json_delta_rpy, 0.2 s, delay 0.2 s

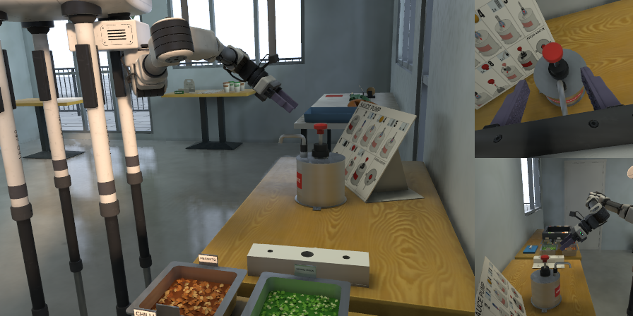R 685 -49 301, 72 -23 -65, -31 -95 -1, 70. Base. Camera 519 -1324 467, -1 97 -25, 100 0 -5

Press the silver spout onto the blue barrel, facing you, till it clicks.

{"done": true}
